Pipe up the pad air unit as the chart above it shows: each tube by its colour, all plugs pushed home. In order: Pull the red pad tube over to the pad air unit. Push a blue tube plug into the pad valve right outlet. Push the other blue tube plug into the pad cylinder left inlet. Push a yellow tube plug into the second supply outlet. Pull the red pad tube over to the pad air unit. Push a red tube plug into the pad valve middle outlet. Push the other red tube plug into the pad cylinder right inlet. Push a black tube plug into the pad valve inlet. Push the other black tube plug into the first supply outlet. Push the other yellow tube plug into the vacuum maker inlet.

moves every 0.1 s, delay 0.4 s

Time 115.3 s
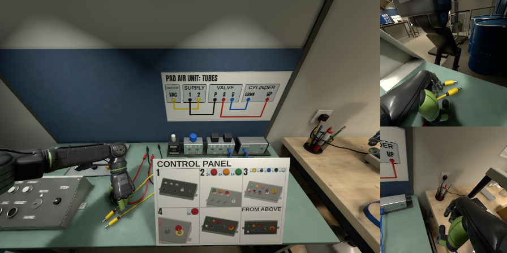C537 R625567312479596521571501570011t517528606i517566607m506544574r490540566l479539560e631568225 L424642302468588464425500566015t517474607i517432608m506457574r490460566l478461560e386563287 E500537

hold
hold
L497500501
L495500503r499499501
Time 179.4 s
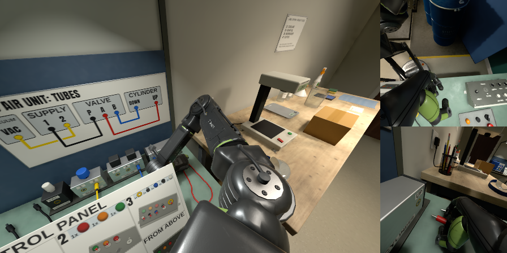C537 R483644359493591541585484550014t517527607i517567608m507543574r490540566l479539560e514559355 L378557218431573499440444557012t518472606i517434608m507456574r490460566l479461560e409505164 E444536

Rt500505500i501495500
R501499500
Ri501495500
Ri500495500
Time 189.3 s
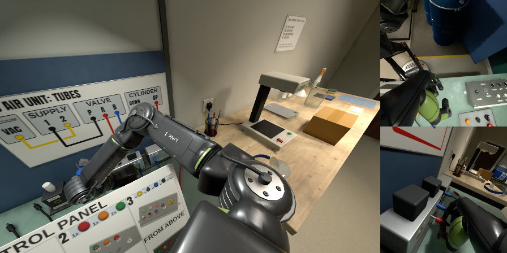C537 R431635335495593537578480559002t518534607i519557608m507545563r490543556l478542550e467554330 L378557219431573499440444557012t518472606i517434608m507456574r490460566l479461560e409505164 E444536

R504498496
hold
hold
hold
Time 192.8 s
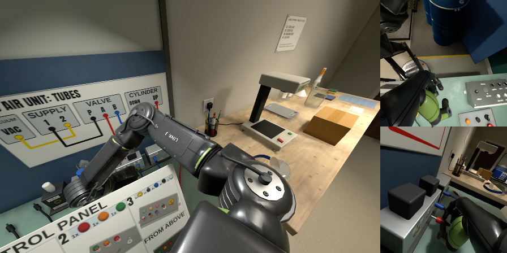C537 R432636334495593537579480559002t517534607i519557608m507545563r490543556l478542550e467554330 L379557218431573499440444557012t518472606i517434608m507456574r490460566l479461560e409505163 E444536

Rt503523485i504479485
R499499503
hold
hold
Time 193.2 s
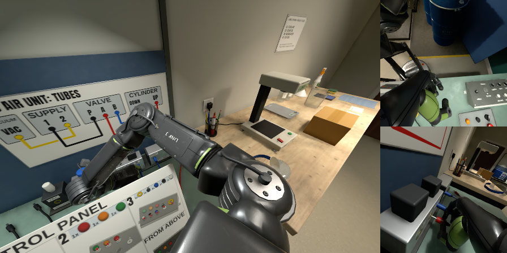C537 R432636335495593537579480559002t517534607i519557608m507545563r490543556l478542550e467555330 L379557218431573499440444557012t518472606i517434608m507456574r490460566l479461560e409505164 E444536

hold
hold
R501499501
R502499498
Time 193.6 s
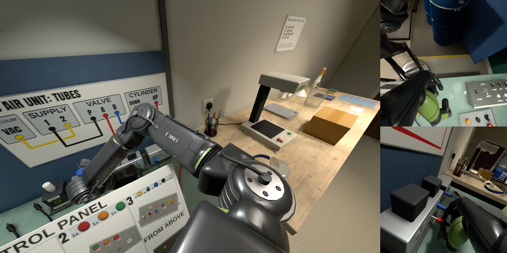C537 R431636336495593537578480559002t517534607i519557609m507545563r490543556l478542550e467555331 L378557219431573499440444557012t518472606i517434608m507456574r490460566l479461560e409505164 E444536

R503499496
R505499495
R504498496
hold
hold
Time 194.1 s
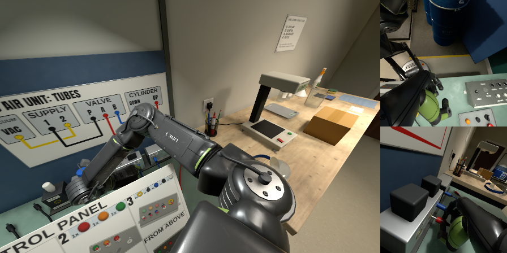C537 R432636335495593537579480559002t517534607i519557609m507545563r490543556l478542550e467555330 L378557219431573499440444557012t518472606i517434608m507456574r490460566l479461560e409505164 E444536

R501500500
hold
hold
hold
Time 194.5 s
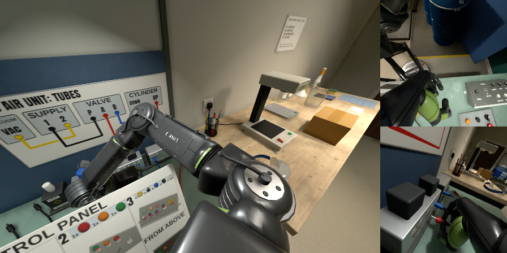C537 R432636334495593537579480559002t517534607i519557609m507545563r490543556l478542550e467555330 L379557218431573499440444557012t518472606i517434608m507456574r490460566l479461560e409505164 E444536

R500496499
R498494497500501500500
R497493497501502501500
R497493498501503501500
R497495501
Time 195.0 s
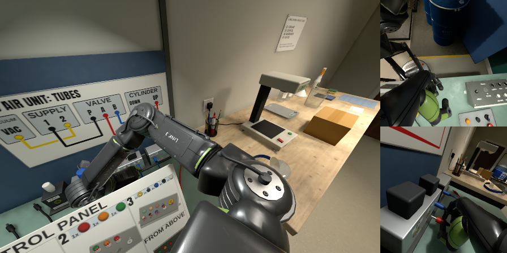C537 R433636334495593537579480559002t517534607i519557609m507545563r490543556l478542550e467555330 L379557218431573499440444557012t518472606i517434608m507456574r490460566l479461560e409505163 E444536

R497498504
R498499505
R498499505
hold
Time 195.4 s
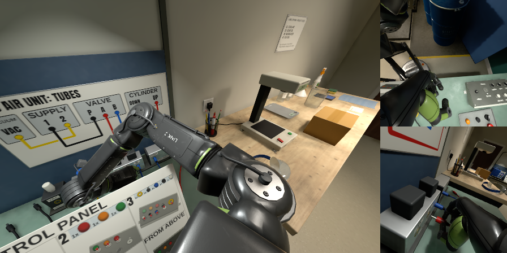C537 R431634333496592538580480556002t517534607i519557609m507545563r490543556l478542550e467554329 L379557218431573499440444557012t518472606i517434608m507456574r490460566l479461560e409505164 E444536

hold
hold
hold
hold
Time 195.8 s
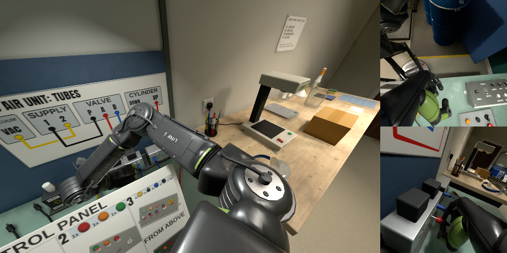C537 R429633335496592538580480556002t517534607i519557609m507545563r490543556l478542550e466554329 L379557218431573499440444557012t518472606i517434608m507456574r490460566l479461560e409505164 E444536

R501500502503497502500
R501502504506495504500
R499501505505496503500
R497499507
R495499509
R495500510
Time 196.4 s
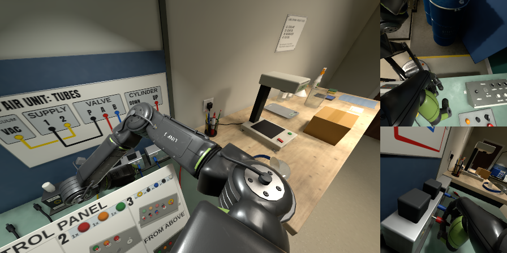C537 R429634335494592540580480557002t517534607i519557609m507545563r490543556l478542550e466554329 L379557218431573499440444557012t518472606i517434608m507456574r490460566l479461560e409505164 E444536

R495500510
R495500510
hold
R496500508
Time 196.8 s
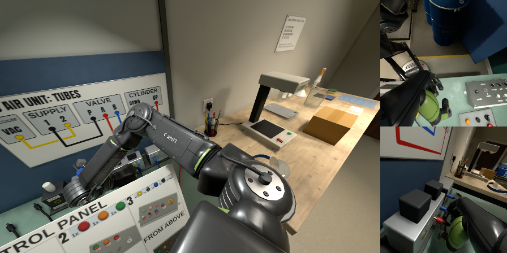C537 R428634337491590543578480559002t516534607i519558609m507545563r490543556l478542550e466554329 L378557219431573499440444557012t518472606i517434608m507456574r490460566l479461560e408505164 E444536

hold
hold
R496499508499502500500
R495498507497504499500
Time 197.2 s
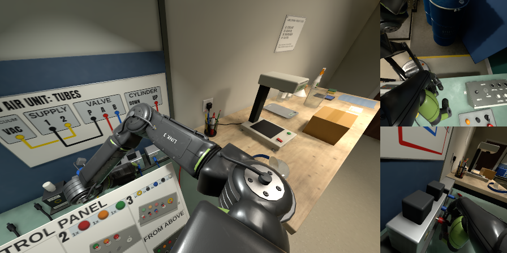C537 R427634339491590543578480559001t513535606i518558609m507545563r490543556l478542550e465554330 L378557219431573499440444557012t518472606i517434608m507456574r490460566l479461560e408505165 E444536

R496498508497500499500
R497499509498495499500
R498499509501493501500
R498500509505495503500
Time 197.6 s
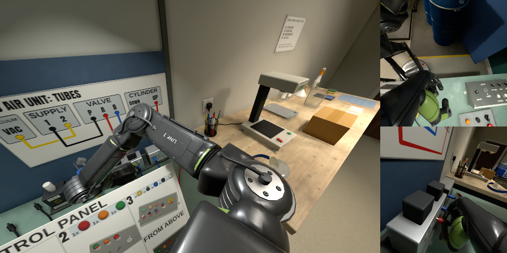C537 R427634339492590543579480558001t513535606i518558609m507545563r490543556l478542550e465555330 L378557219431573499440444557012t518472606i517434608m507456574r490460566l479461560e408505165 E444536

R497501509506499504500
R496502509506503505500
R495501509503506503500
R494500509500506500500
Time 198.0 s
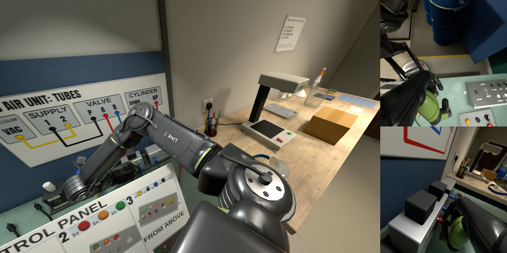C537 R427634339491591540576480562001t513535606i518558609m507545563r490543556l478542550e466554330 L378557219431573499440444557012t518472606i517434608m507456574r490460566l479461560e408505165 E444536

R495500509498502499500
R497499509497497498500
hold
hold
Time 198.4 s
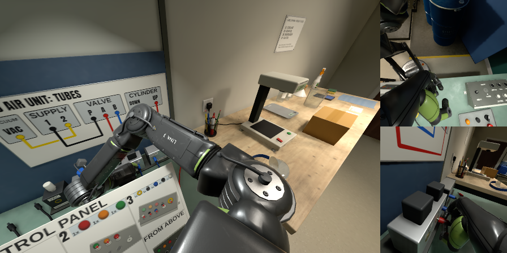C537 R426634339488588546579480558001t513535606i518558609m507545563r490543556l478542550e465555330 L378557219431573499440444557012t518472606i517434608m507456574r490460566l479461560e408505165 E444536

R496500508501502502500
R495501508503504503500
R496501509503500502500
R497501510502494501500
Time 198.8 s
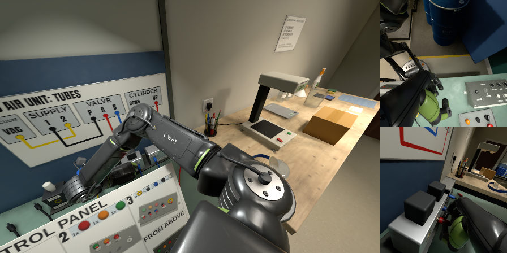C537 R427634339491590543578480559001t513535606i518558609m507545563r490543556l478542550e465555330 L378557219431573499440444557012t518472606i517434608m507456574r490460566l479461560e408505165 E444536

R497500511499493500500
R497499511497495498500
R496498511495499496500
R495498511495503496500
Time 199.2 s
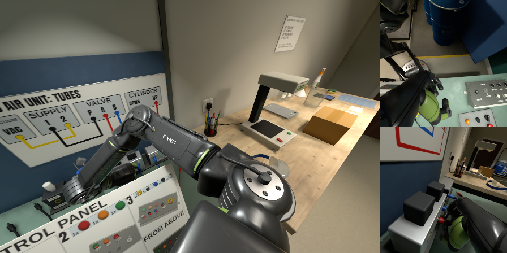C537 R426634339490588546580480557001t513535605i518558609m507545563r490543556l478542550e465555329 L378557219431573499440444557012t518472606i517434608m507456574r490460566l479461560e408505165 E444536

R494498510498506499500
R494499509501506501500
R495500509503502503500
R497500509503497503500
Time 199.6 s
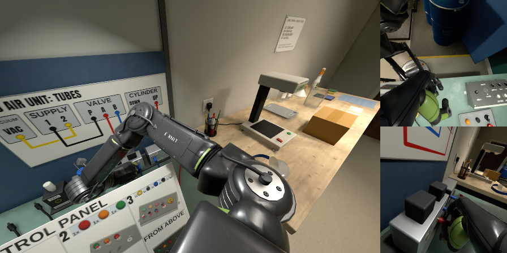C537 R426634340490591541576480562001t513535606i518558609m507545563r490543556l478542550e466554331 L378557219431573499440444557012t518472606i517434608m507456574r490460566l479461560e408505165 E444536

R498500508502497502500
hold
hold
R501500502
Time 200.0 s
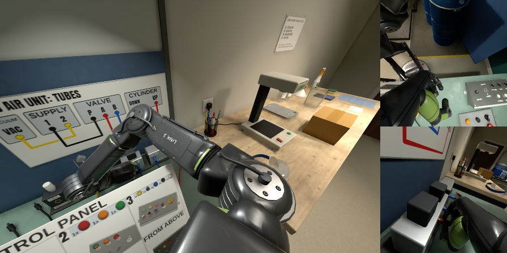C537 R426634340493591542580480557001t513535606i518558609m507545563r490543556l478542550e465555330 L378557219431573499440444557012t518472606i517434608m507456574r490460566l479461560e408505165 E444536

R503500498
R504499498
hold
R503499499
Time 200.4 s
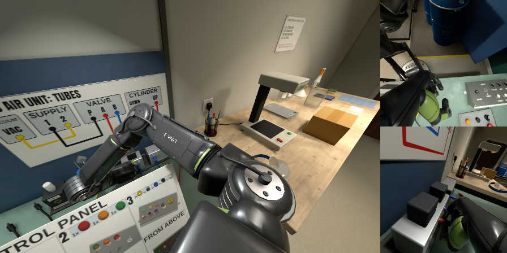C537 R426634340490590543578480559001t513535606i518558609m507545563r490543556l478542550e466555330 L378557219431573499440444557012t518472606i517434608m507456574r490460566l479461560e408505165 E444536

hold
Rt504517491i503483489
Rt501506497i501494497
Rt500499500i500501500
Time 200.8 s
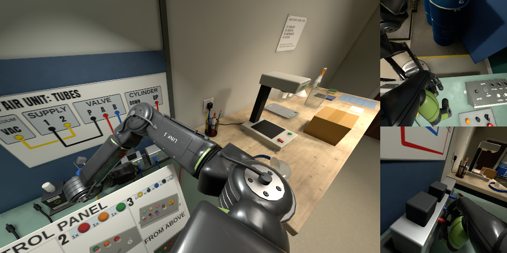C537 R427634339490590543578480559001t515535606i519557609m507545563r490543556l478542550e467554329 L379557218431573499440444557012t518472606i517434608m507456574r490460566l479461560e409505163 E444536

Rt500497500i500503500
Rt499495500i499505500
Rt501492500i499509499m500499505r500498504l500499504
Rt502492500i499507498m500498507r500499504l500499503
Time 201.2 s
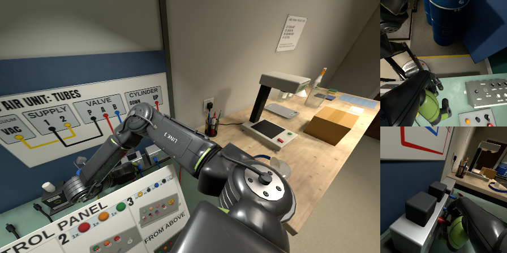C537 R427634339490590543578480559002t515534606i519557609m507545563r490543556l478542550e467554329 L379557218431573499440444557012t518472606i517434608m507456574r490460566l479461560e409505163 E444536

Rt502498500i499503499m500499509r500498507l501498506
R501498500t502502500m500500506l500499502
R502490500m500501504r500500504l500500502
R504481501r500500502l500500502
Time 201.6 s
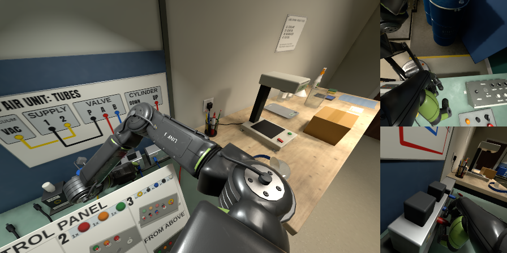C537 R427634339490590543578480559012t515527606i518565609m507544565r490542558l478541552e467554329 L379557218431573499440444557012t518472606i517434608m507456574r490460566l479461560e409505163 E444536

R513475505500504501500r500500502
R524472509499508502500m499500501r500500502
R538480514497512503500r500500502l501500502
R548489519497514503500m500500501e536486526
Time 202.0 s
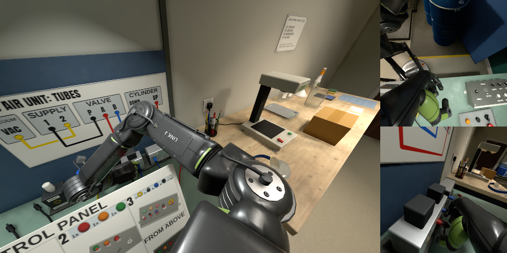C537 R428631339490590543578481559012t517528606i517566608m507543573r490541564l478540556e467553329 L379557218431573499440444557012t518472606i517434608m507456574r490460566l479461560e409505164 E444536

R554496521498515503500
R555498521498516504500
R555499521498516504500
R556500521498516504500
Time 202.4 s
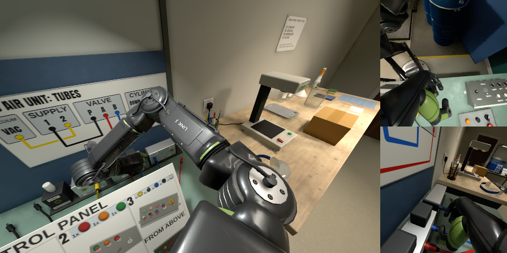C537 R438622343492590542585484550012t518528606i517566608m506543574r490541566l478540558e476545337 L379557218431573499440444557012t518472606i517434608m507456574r490460566l479461560e409505164 E444536

R553506520498516504500
R548514518499516504500
R539525514500514504500
R528533509500512503500
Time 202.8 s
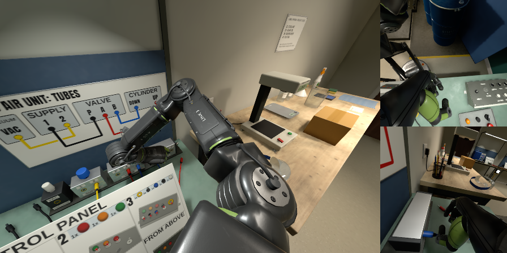C537 R464621353496592540596492527012t518528606i517566608m506543574r490541566l479540559e496542348 L379557218431573499440444557012t518472606i517434608m507456574r490460566l479461560e409505163 E444536

R516529505500507502500e509521503
R507521502e505517502
R503510500
R501502499500500500500
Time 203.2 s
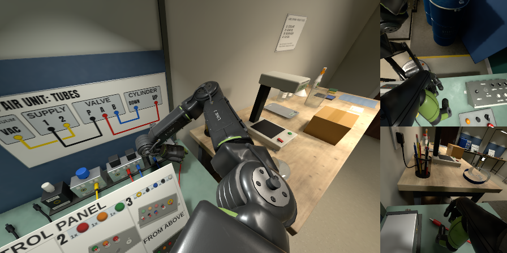C537 R483630360499592539600499505012t518528606i517566608m506543574r490541566l479540559e516546354 L378557218431573499440444557012t518472606i517434608m507456574r490460566l479461560e408505163 E444536

hold
hold
hold
hold
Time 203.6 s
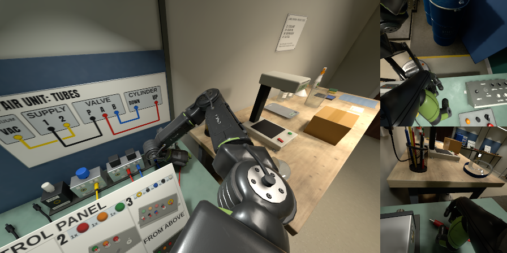C537 R486638361500592539600500501012t518528606i517566608m506543574r490541566l479540559e519553355 L378557218431573499440444557012t518472606i517434608m507456574r490460566l479461560e409505163 E444536

R500498498
hold
R500498498
hold
R500499499
hold
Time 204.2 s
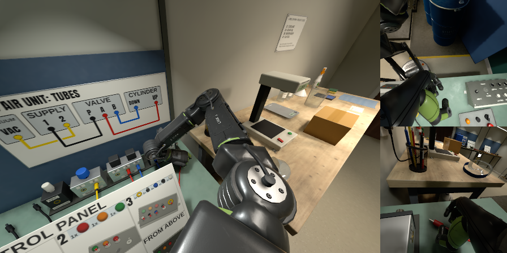C537 R486638361500592539600500501012t518528606i517566608m506543574r490541566l479540559e519553355 L378557218431573499440444557012t518472606i517434608m507456574r490460566l479461560e409505163 E444536

R500501500500501500500
R500504501500502500500
R501507501500502500500
R501511502500503500500
R501512502
R500511500500501500500
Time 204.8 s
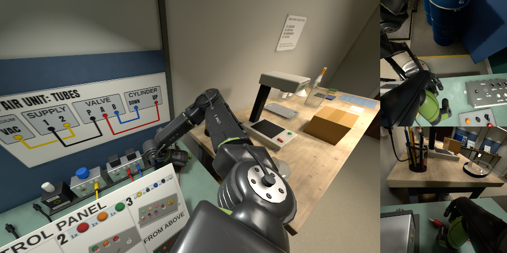C537 R486638361500592539600500500012t518528606i517566608m506543574r490541566l479540559e518553355 L378557218431573499440444557012t518472606i517434608m507456574r490460566l479461560e409505163 E444536

R500508499e499509501
R501505499e502510500 Le499501501
R501502500e502507500
hold
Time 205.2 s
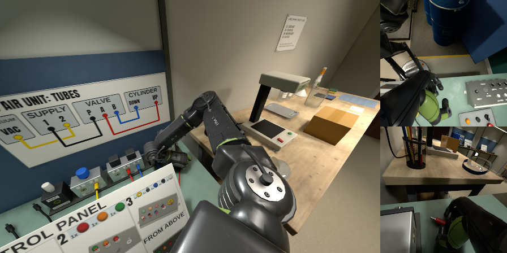C537 R486642362502592539600500497012t518528606i517566608m506543574r490541566l479540559e516555355 L378557218431573499440444557012t518472606i517434608m507456574r490460566l479461560e409505163 E444536

hold
Rt499500501
hold
R502501500t500504501i501495500
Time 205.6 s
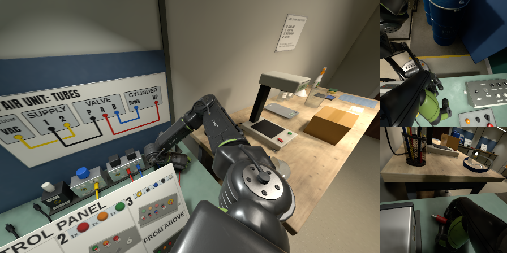C537 R486646362502592539600500496012t518528606i517566608m506543574r490541566l479540559e517559355 L378557218431573499440444557012t518472606i517434608m507456574r490460566l479461560e408505164 E444536

R503501500
R503500500t500504500i501495500
R503500500i500495500
Rt499502500i500495500
Rt499498500i500498500
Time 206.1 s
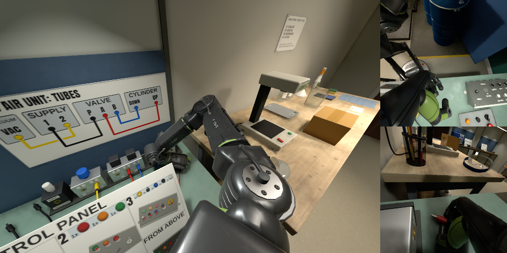C537 R486646363501592539600500496009t518530606i518564608m506543574r490541566l479540559e517559355 L378557219431573499440444557012t518472606i517434608m507456574r490460566l479461560e408505164 E444536

Rt500505497i501494496m500500499r500500498l500500499
Rt501514493i503487492m500500497r500500497l500500497
Rt502520489i504483488
Rt502514493i503487492m500500497r500500497
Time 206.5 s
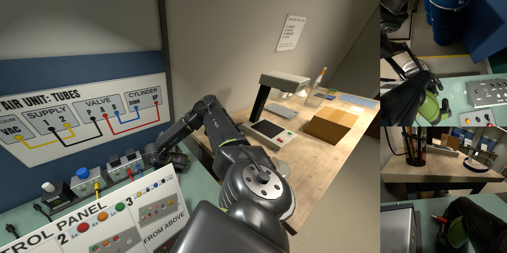C537 R486646363501592539600500496004t518532606i518559608m507543574r490541566l479540559e517559355 L378557218431573499440444557012t518472606i517434608m507456574r490460566l479461560e408505164 E444536

Rt501511495i502489495m500500497r500500497l501501498
R501493499t501508497i502492497m500500497l501501498
R500484499m500500497r500500497l501501498
R500472498500494500500i502491495m500500497l500500498
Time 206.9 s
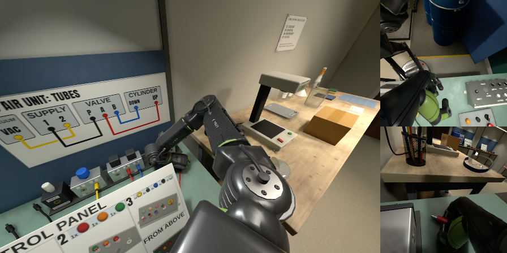C537 R486646363502592539600500496001t518534605i519557606m507544572r490541564l478540557e517559355 L378557218431573499440444557012t518472606i517434608m507456574r490460566l479461560e408505163 E444536

R499462497500482500500m500500497r500501497l500500498
R499462496500473500500
R498470494500471500500t501510495i501489494m500500497r500501497l500501498
R496486493500473500500t502512493i502487492r500501498
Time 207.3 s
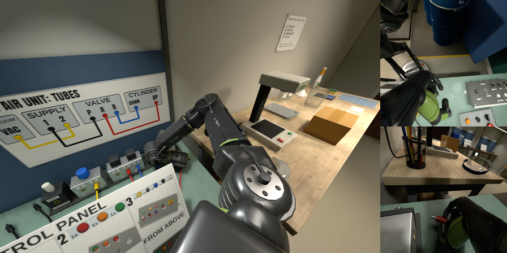C537 R486641362501592539600500497001t518534606i520558608m507544568r490541560l479541554e519557355 L378557218431573499440444557012t518472606i517434608m507456574r490460566l479461560e408505163 E444536

R495505493501475500500t502512494i502488493m500501498r500501498
R496516494501482500500t501509495i502490494m500501498l500501499
R498519496500492500500t500509496m500501499r500501499e497511501
R499514497t500508496i499491495e498512501
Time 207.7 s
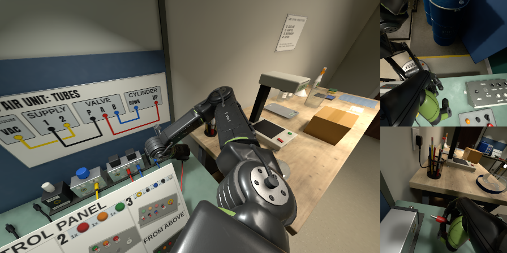C537 R485627360486592536593500536001t518534606i519558608m507544564r490541557l478541552e528551355 L378557218431573499440444557012t518472606i517434608m507456574r490460566l479461560e408505163 E444536

R500506498e497506500
hold
hold
hold
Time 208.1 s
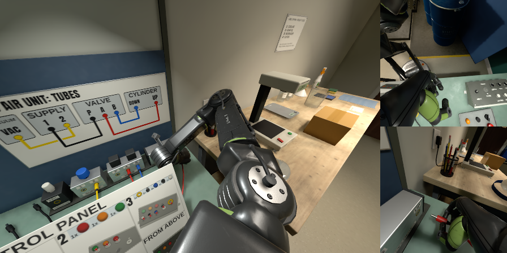C537 R483634358479592532583499555002t519534606i518558607m507545562r490543556l478542551e530553355 L378557219431573499440444557012t518472606i517434608m507456574r490460566l479461560e408505163 E444536

hold
hold
hold
R498499502
R496499505
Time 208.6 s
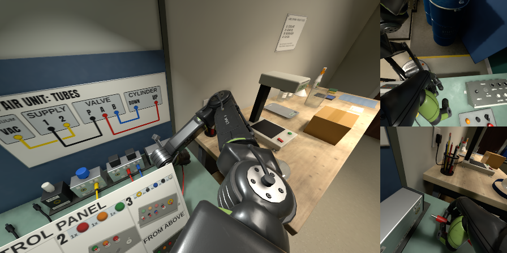C537 R483635358479592533584500555002t519534606i518558608m507545562r490543556l478542551e529554355 L378557218431573499440444557012t518472606i517434608m507456574r490460566l479461560e408505163 E444536

R492499508
R490499510
R492499509
R494499507
R496499505
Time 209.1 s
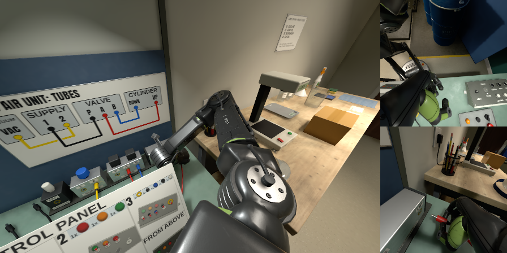C537 R481635360479592532584500555002t519534606i518558608m507545562r490543556l478542551e529554355 L378557218431573499440444557012t518472606i517434608m507456574r490460566l479461560e408505163 E444536

R497498504
R497498504
R498499504
R499499502
